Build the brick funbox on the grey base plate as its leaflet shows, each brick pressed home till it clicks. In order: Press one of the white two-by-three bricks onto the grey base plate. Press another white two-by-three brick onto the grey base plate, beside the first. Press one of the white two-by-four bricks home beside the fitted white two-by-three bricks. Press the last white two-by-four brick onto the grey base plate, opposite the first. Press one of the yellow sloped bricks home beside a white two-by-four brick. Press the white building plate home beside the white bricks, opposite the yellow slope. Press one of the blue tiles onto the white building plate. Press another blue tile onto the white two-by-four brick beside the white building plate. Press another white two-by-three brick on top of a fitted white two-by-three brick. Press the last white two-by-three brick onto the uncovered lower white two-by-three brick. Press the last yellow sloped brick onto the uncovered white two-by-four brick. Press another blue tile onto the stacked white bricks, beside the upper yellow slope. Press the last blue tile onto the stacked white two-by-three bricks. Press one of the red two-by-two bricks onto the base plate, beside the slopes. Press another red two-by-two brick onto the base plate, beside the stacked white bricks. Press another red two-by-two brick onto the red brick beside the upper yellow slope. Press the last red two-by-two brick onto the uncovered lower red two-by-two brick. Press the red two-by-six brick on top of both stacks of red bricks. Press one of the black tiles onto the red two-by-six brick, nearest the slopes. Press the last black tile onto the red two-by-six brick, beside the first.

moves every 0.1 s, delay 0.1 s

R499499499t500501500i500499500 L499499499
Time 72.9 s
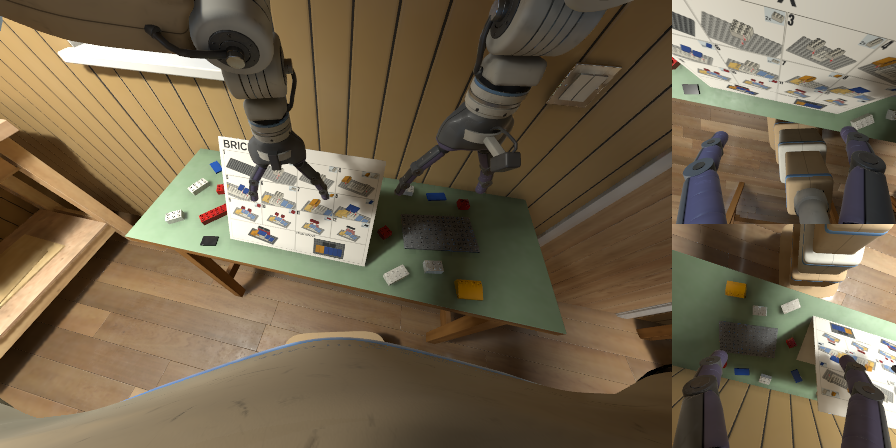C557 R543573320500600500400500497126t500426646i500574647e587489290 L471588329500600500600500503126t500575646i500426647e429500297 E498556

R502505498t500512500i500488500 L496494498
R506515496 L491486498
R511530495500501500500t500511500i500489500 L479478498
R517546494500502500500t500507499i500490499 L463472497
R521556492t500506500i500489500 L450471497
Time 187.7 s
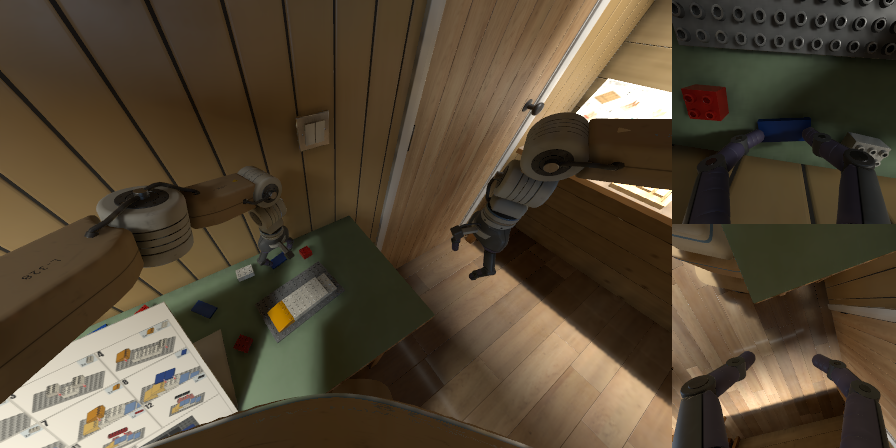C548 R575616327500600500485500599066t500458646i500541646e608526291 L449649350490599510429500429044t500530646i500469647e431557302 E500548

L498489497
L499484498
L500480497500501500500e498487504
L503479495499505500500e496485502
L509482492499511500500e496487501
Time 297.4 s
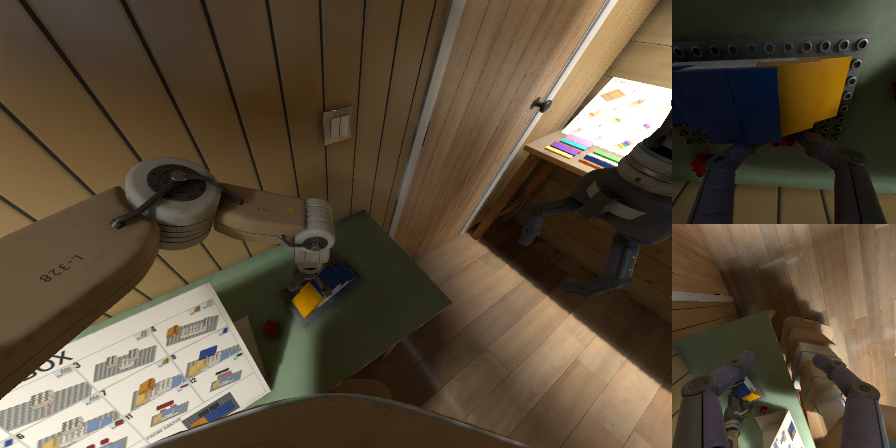C548 R574569297500600500517500402067t500458646i500541646e615492262 L474647330483597520424500435025t500520645i500478646e444548303 E500548

L498506500499500502500
L497506500501501499500
L497505499503501496500
L497502499501500498500
L498498499499499501500
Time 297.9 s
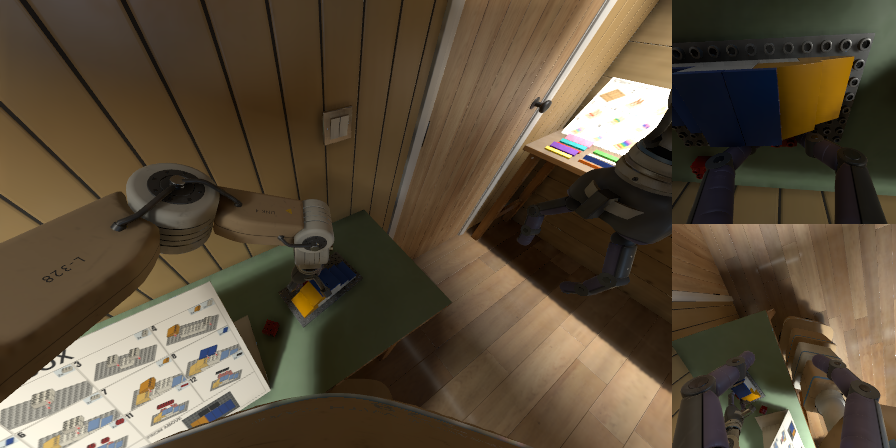C548 R574570297500600500517500402067t500458646i500541646e615492263 L474647330485597521424503435025t500520645i500479645e442549303 E500548

L499498499
hold
hold
hold
L499498498t500481493i500527489
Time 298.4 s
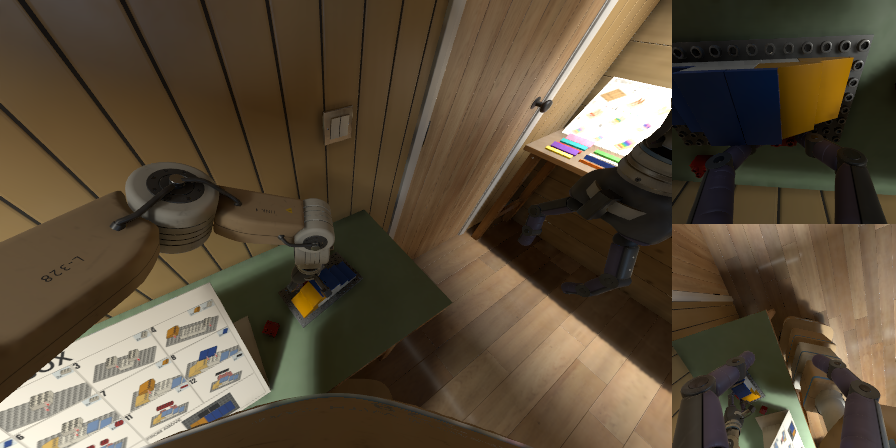C548 R575569297500600500517500402067t500458646i500541646e615492262 L474647329484597520424501435025t500520645i500479646e443549302 E500548

L499497499t500494498i500510497
Lt500501500i500499500
L499496499t500503500i500497500
L499493499t500505500i500496500
L498490499t500507500i500494500
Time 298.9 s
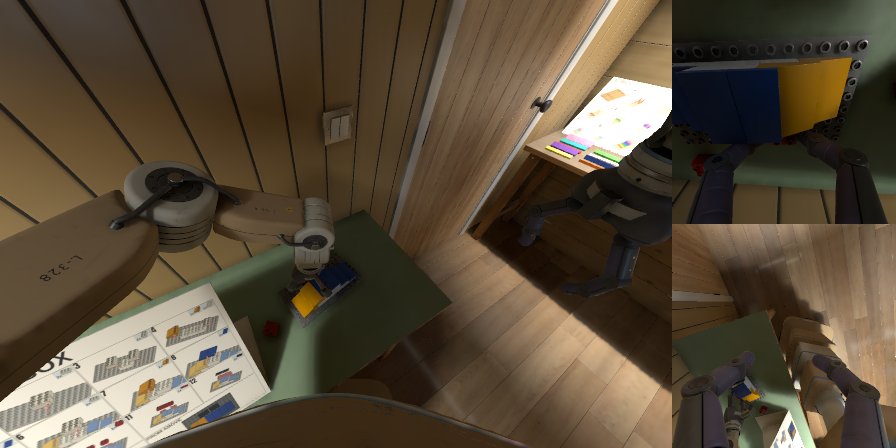C548 R575569297500600500517500402067t500458646i500541646e615492262 L474646329484597520424501435031t500524645i500476646e443548303 E500548

L498485499i500495500
L498480499499501500500i500497500
L494472499
L488464498499500499500e485471505
L479454498497499498500e477454503
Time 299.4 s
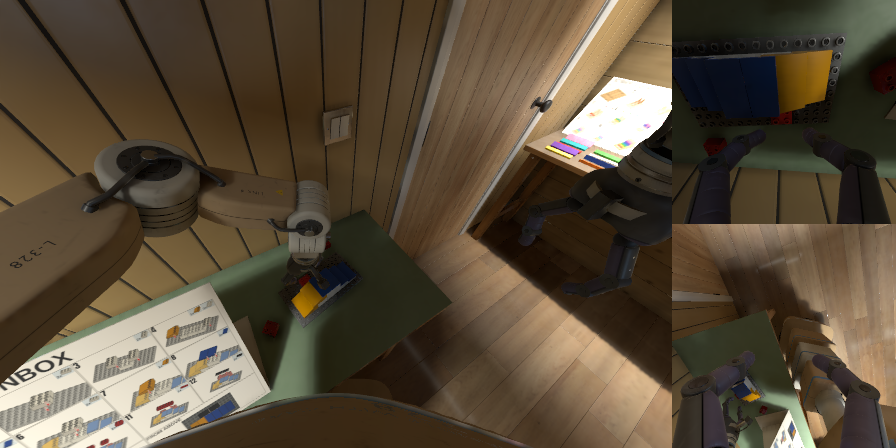C548 R575570297500600500517500401067t500458646i500541646e615492262 L471633329485597520424501435041t500529646i500471646e438538304 E500548

L472448497496500497500e469447500
L468445497495500497500e464446494
L465443497494500496500e459451489
L465446497493500496500e458463486
L465444498493500495500e460462480
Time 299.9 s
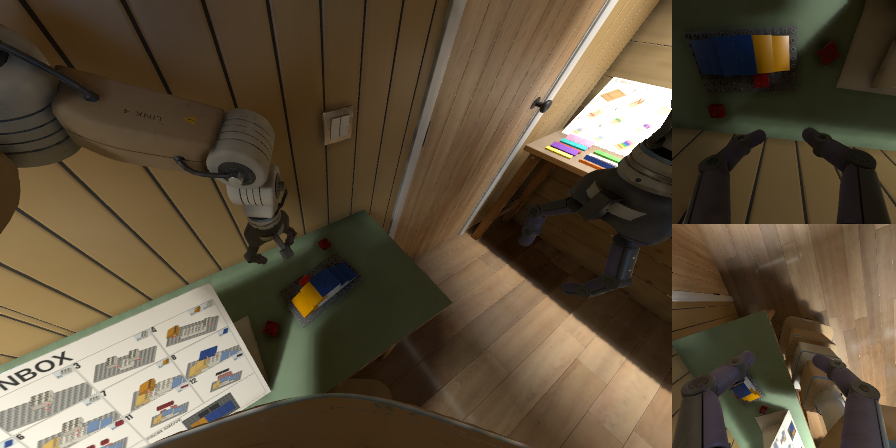C548 R575569297500600500517500401067t500458646i500541646e616492262 L455604328491599512424501435042t500529646i500471646e417512301 E500548

L465446498494500496500e466463476
L465446497494499496500e471468475
L465446497494500496500e478468473
L467450497495500497500e485471473
L475462498496500498500e493481482
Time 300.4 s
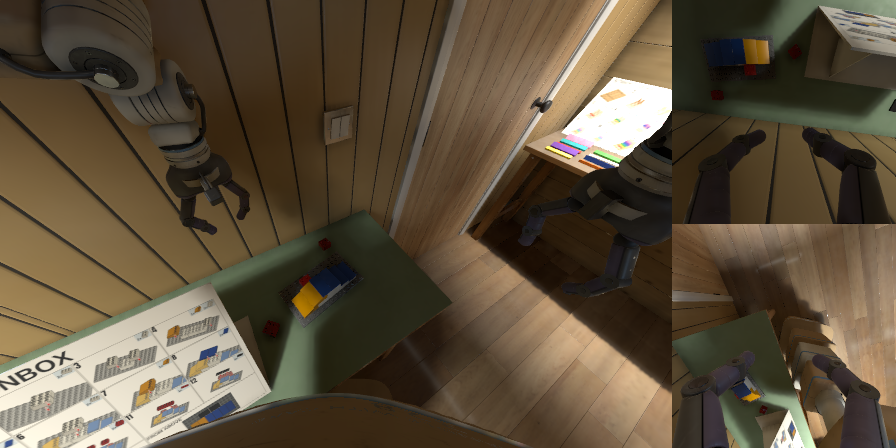C548 R575569297500600500517500401067t500458646i500541646e616492262 L437576327499600503424501435042t500529646i500471646e401493286 E500548

L483473498
L492486499
L497494499
hold
hold
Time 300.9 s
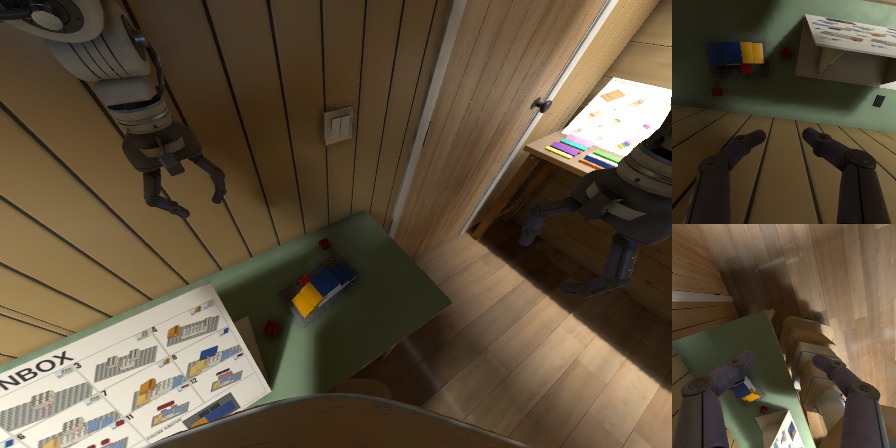C548 R575570297500600500517500402067t500458646i500541646e616492262 L433569327500600500424500435042t500529646i500471646e400490283 E500548

hold
B499503507
B496509519
L497500498500500499500 B493516532
B490521543
